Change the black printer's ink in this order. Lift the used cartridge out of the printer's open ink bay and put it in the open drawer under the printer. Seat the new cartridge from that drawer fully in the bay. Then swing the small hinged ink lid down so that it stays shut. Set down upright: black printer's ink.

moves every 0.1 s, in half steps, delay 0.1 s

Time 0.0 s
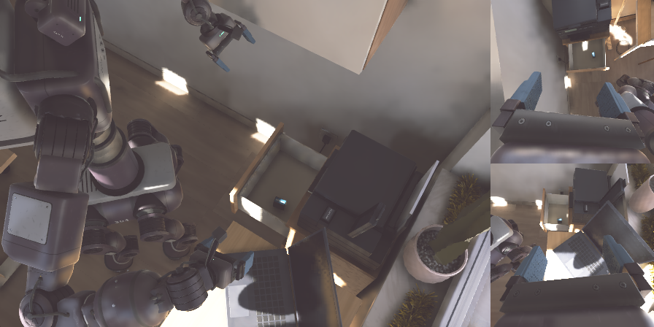C564 R494767322546565560588476458094e391768289 L497755457557581484432535435094e441640489

hold
Le502502510
Le506506525
Le511510538
Le512514545
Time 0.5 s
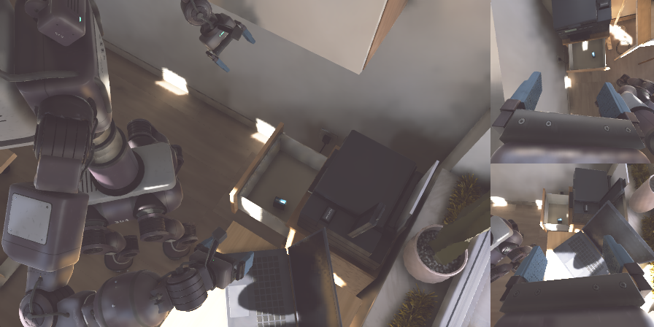C564 R494767322546565560588476458094e391768289 L497755457557581484432535435094e442642494

Le513516548
Le514520551
hold
hold
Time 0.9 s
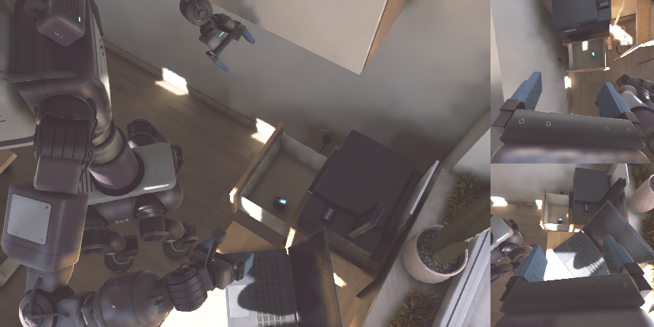C564 R494767321546565560588476458094e391768289 L497755457557581485432536436094e443643498

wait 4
L502498496
L507494485499502497500
L514486469496506494500
L522478448493508490500
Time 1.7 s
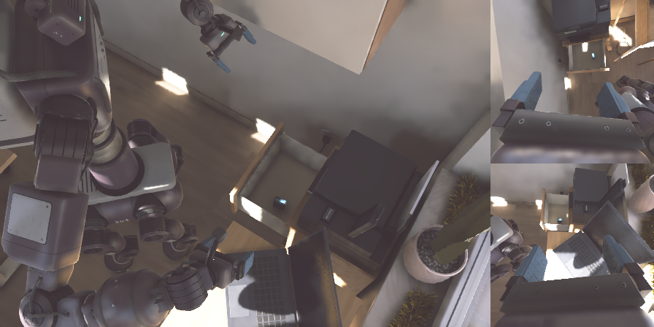C564 R494767322547565560588476458094e391768289 L498754454558579483432536436094e443643497

L528466429490510489500
L531454409487514485500e510508493
L532442392482516483500
L532430378478516481500
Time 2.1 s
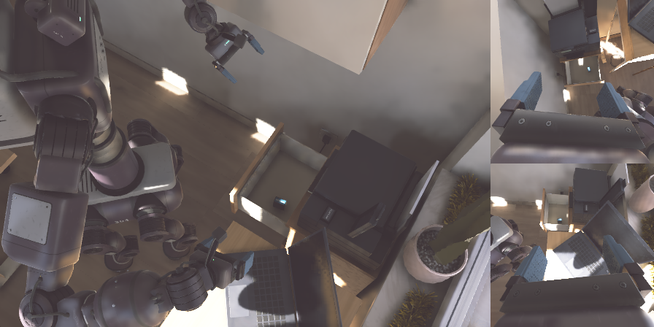C564 R494767322547565560588476458094e391768289 L504745436564571470430537439094e445644495

L528414363475516477500
L521398351473518477500e512510484
L511382347469518477500e515514487
L503368350464518477500e515514487
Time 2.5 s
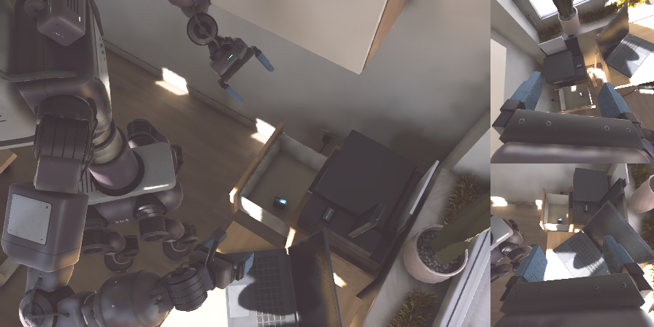C564 R494767321547565560588476458094e391768289 L509724406569553450429537441094e447646490

L493356353462518478500e514514484
L483344360458516481500e514514484
L476334375457514483500e514514484
L473328393457512484500e514514484
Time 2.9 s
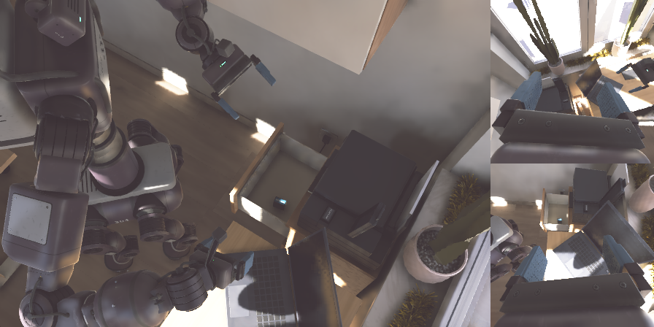C564 R494767321547565560588476458094e391768289 L506693377568527431426530439094e449648485

L470328413456510486500e515516487
L468332430457510489500e514516489
L469338448458508491500e512514488
L472346465459506494500e512514488
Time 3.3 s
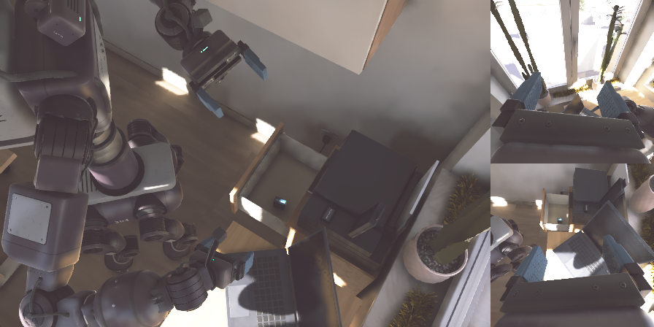C564 R494767322547565560588476458094e391768289 L499659362564500423424517437094e451650482

L476360480461504498500e510512489
L482378492466504497500e509512491
L487396499472504498500e508510493
L491416505476502500500e507508494
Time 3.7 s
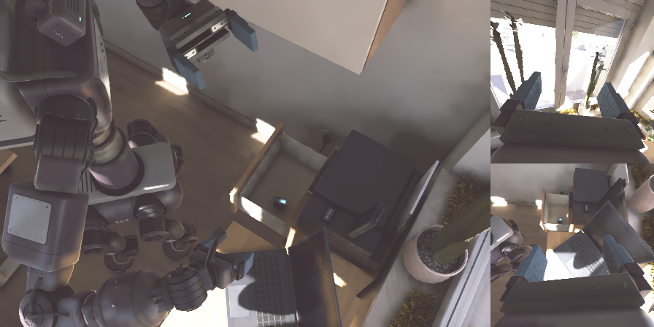C564 R494767322547565560588476458094e391768289 L495633359562481423422503437094e452652480

L493434506479502502500e507508494
L495456506487500500500e506508496
L498474504493500501500
hold
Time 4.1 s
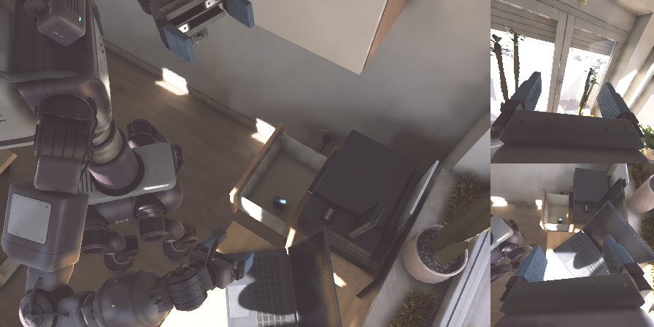C564 R494767322546565560588476458094e391768289 L494623360562474426422495437094e453653479

hold
hold
hold
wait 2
L512522497500500504500
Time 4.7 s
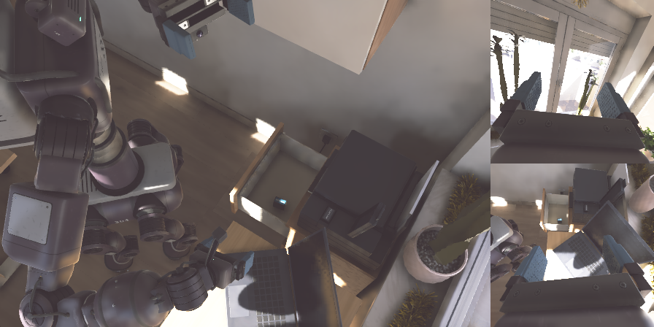C564 R494767322546565560588476458094e391768289 L494622360561474426422495437094e453653479

L528546493502498510500
L543576489503498517500
L548594487502498521500
L547604484502498523500
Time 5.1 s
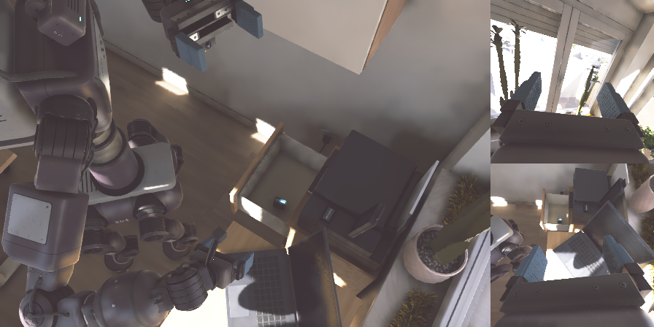C564 R494767322546565560588476458094e391768289 L500633359564480426423490437094e457659478

L546606486504496524500
L540608485504496524500
L534610485502498523500
L531612486503498526500
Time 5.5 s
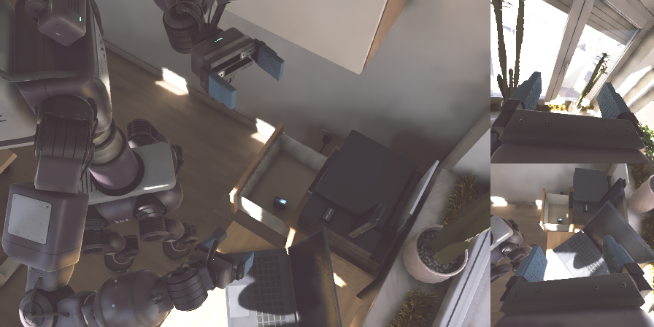C564 R494767322547565560588476458094e391768289 L509655356568493427428478435094e463668475

L526614488503498526500
L519612487504498524500
L513616486504498524500e525566485
L509614485503498526500e527576484
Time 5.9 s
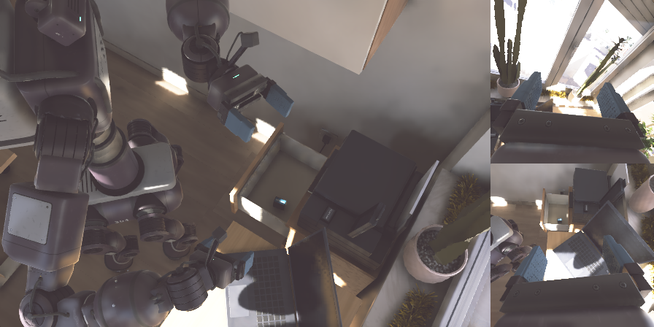C564 R494767322547565560588476458094e391768289 L514679353569507428433468433094e468680472

L505616485503498526500e527588484
L498614486504498524500e523590484
L492616488504498524500e517580488
L491616491504498524500
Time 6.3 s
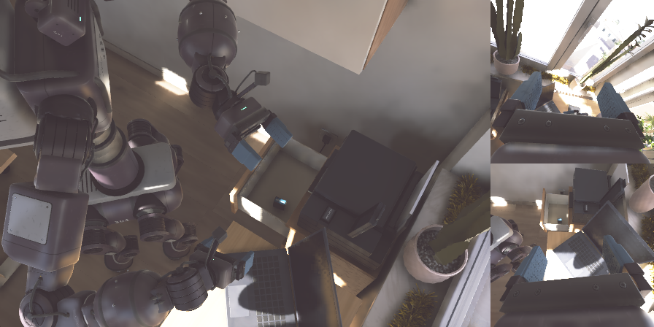C564 R494767322546565560588476458094e391768289 L514703350568521429441458431094e473697469

L494616495506498525500
L495614502509498524500
L498616510510498522500
L497616516510498520500
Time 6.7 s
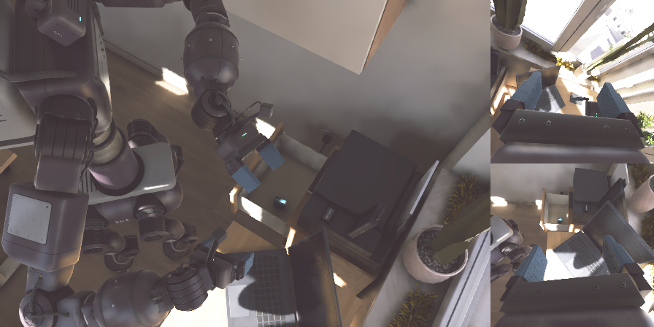C564 R494767321547565560588476458094e391768289 L513727349564536432450452428094e474708468

L494616517512498521500
L490614517513498519500
L485614517511498518500
L480612519510498520500
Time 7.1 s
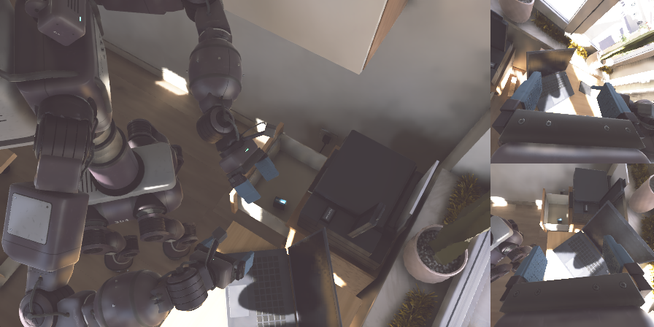C564 R494767322547565560588476458094e391768289 L512751353559550436458452423094e475718468

L476612520512498521500
L470610517512500521500
L466610517510500520500
L464608521510502520500
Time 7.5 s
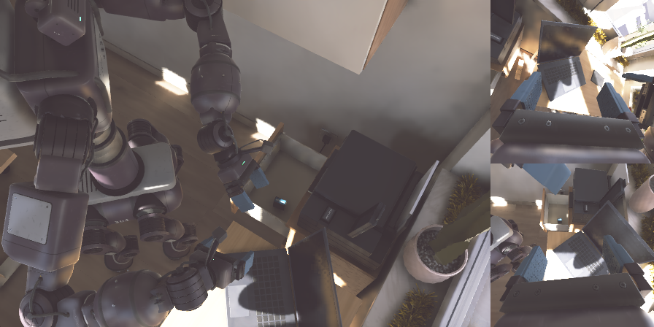C564 R494767321547565560588476458094e391768289 L506774357551563441465452419094e474728469

L462608524509502518500
L461604526509502518500
L457604526508504517500
L456602528508504517500
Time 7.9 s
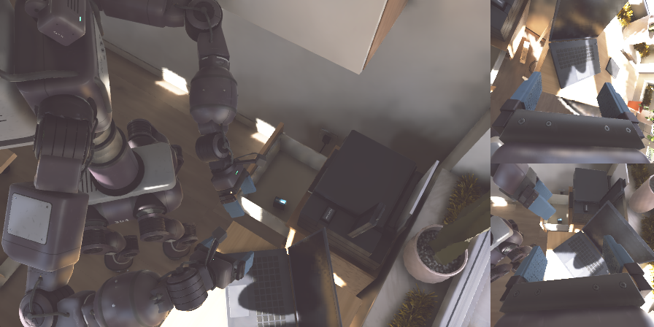C564 R494767322546565560588476458094e391768289 L499796362541573445471453417094e473738470

L455602530508504517500
L453598531508502517500
L449598534508502517500
L447596537509500518500
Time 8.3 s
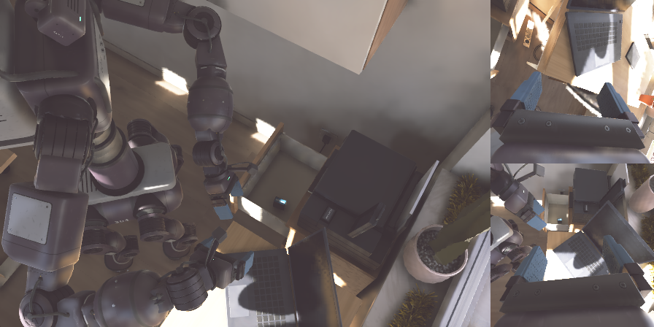C564 R494767322546565560588476458094e391768289 L489817368531580448474454415094e470749473

L448594542509500518500
L447592544509498519500
L443590546509496519500
L441586547509496519500
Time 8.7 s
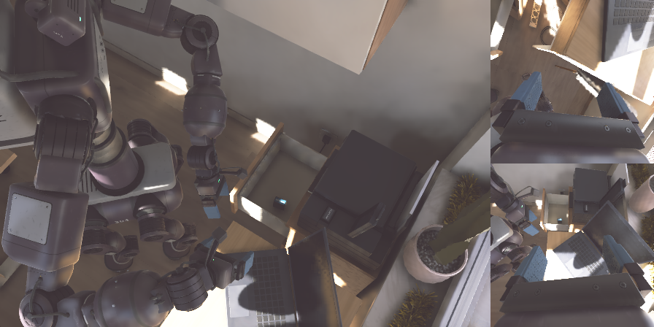C564 R494767322546565560588476458094e391768289 L478837376520586453481457412094e467759476

L438584548509496519500
L432582546506496520500
L427576539503494521500
L434560524498494519500
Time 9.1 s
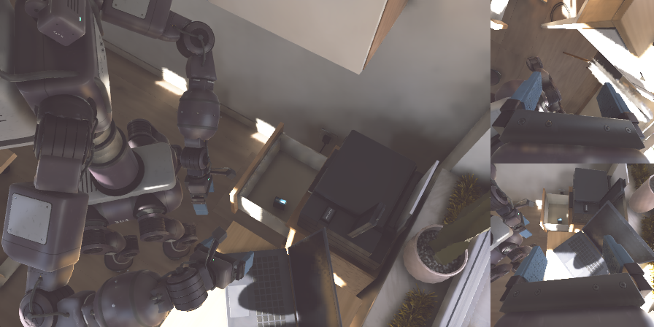C564 R494767322546565560588476458094e391768289 L465854386509590458489459409094e462769480

L447542509495492515500
L471522502496494509500
hold
L500500500
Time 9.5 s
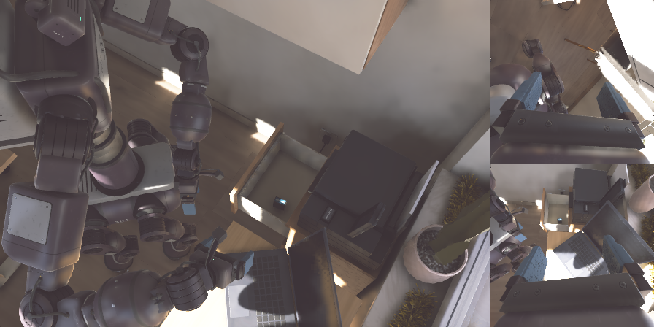C564 R494767322547565560588476458094e391768289 L456862388503590456497456410094e458775482

hold
R504500502500498500465 L498500499497500501500
R517502510494494499500 L486496496491498500500
R536502521486488498500 L473494492485494500500
R557504533478482499500 L465490490478490496500
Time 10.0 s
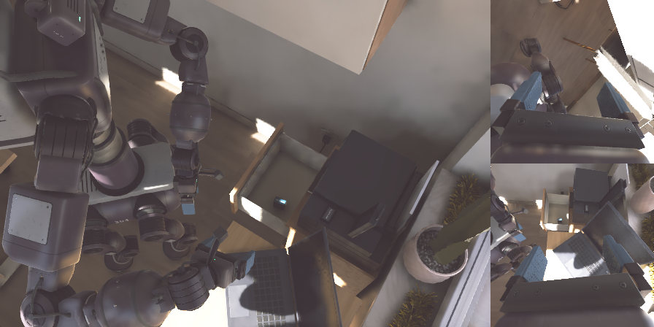C564 R496767323545566560589474462094e396766288 L454861388503588452498453412094e456778485

R570504539475476497500 L468488494472484494500
R575508543472474498500 L481486507475476493500
R573510543472474498500 L498486523478472494500
R570514543472474498500 L524486544483468499500
